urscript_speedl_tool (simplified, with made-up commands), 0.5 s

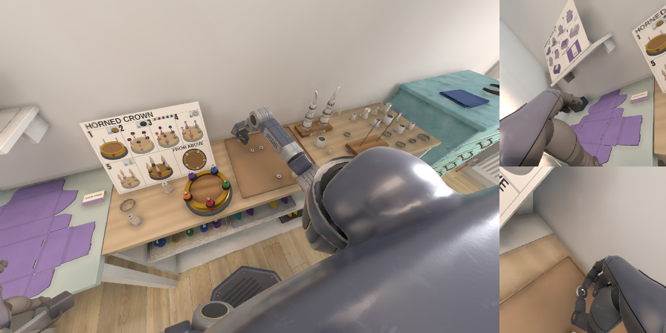R -43 575 618, -3 100 4, -59 -5 81, 8, tips 18 31 106, 18 62 108, 7 45 64, -10 42 58, -22 41 52. L -484 432 21, -46 83 33, 67 56 -49, 96, tips 15 12 123, 21 -106 124, 4 -106 125, -13 -107 122, -28 -104 102. Base. Head -37 52. Camera 634, 0 79 62, 100 0 0

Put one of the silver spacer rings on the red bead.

right: speedl(in_tool([0.150, -0.109, -0.081, 0.00, 0.01, -0.25]), a=5)
right: rq_move(255)
right: set_thumb([0.000, 0.000, 0.000])
right: set_index([0.000, 0.000, 0.000])
right: set_middle([0.000, 0.000, 0.000])
right: set_ring([0.000, 0.000, 0.000])
right: set_little([0.000, 0.000, 0.000])
left: speedl(in_tool([0.000, 0.000, 0.000, 0.00, 0.00, 0.00]), a=5)
left: rq_move(0)
left: set_thumb([0.000, 0.000, 0.000])
left: set_index([0.000, 0.000, 0.000])
left: set_middle([0.000, 0.000, 0.000])
left: set_ring([0.000, 0.000, 0.000])
left: set_little([0.000, 0.000, 0.000])
set_base([0.000, 0.000, 0.000])
set_head([0.00, 0.00])
